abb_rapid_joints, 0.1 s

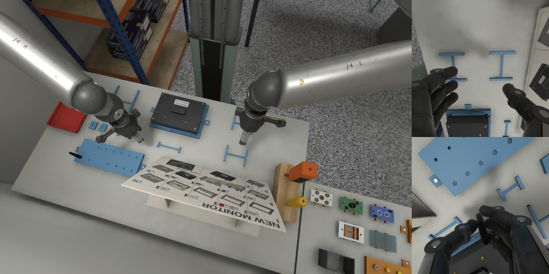R joints 84 27 -123 101 -61 -10 -76, 432 -165 98, -6 -7 -100, -51 -86 9, 9, tips 0 -13 145, 23 8 146, 0 14 147, -23 7 146. L joints 85 47 -125 127 -60 -25 -22, 330 225 129, -1 0 -100, 99 -11 -1, 69, tips 0 44 145, 23 -43 147, 0 -43 147, -23 -43 147. Torso joints 924. Base. Camera 621 170 789, -33 -11 -94, -26 96 -2
T_ROB_R: MoveAbsJ [83.8,26.8,-122.6,100.8,-60.8,-9.9,-76.4], vmax, fine, tool0;
T_ROB_R: g_MoveTo 9.1;
T_ROB_R: Set_thumb [0.0,-12.9,144.6];
T_ROB_R: Set_index [23.0,7.6,145.8];
T_ROB_R: Set_middle [0.0,13.9,146.7];
T_ROB_R: Set_ring [-23.0,6.5,145.9];
T_ROB_L: MoveAbsJ [84.7,47.2,-124.8,126.6,-59.6,-24.8,-22.4], vmax, fine, tool0;
T_ROB_L: g_MoveTo 68.8;
T_ROB_L: Set_thumb [0.0,44.0,145.1];
T_ROB_L: Set_index [23.0,-42.5,146.9];
T_ROB_L: Set_middle [0.0,-42.5,146.9];
T_ROB_L: Set_ring [-23.0,-42.5,146.9];
Set_torso [923.8];
Set_base [0.0,0.0,0.0];

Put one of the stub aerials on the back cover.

T_ROB_R: MoveAbsJ [84.2,20.5,-123.4,105.2,-61.9,-12.7,-80.3], vmax, fine, tool0;
T_ROB_R: g_MoveTo 0.0;
T_ROB_R: Set_thumb [0.0,-10.5,143.9];
T_ROB_R: Set_index [23.0,7.9,145.7];
T_ROB_R: Set_middle [0.0,10.5,145.6];
T_ROB_R: Set_ring [-23.0,7.3,145.8];
T_ROB_L: g_MoveTo 69.2;
T_ROB_L: Set_thumb [0.0,44.5,145.1];
Set_base [0.0,-0.1,0.0];
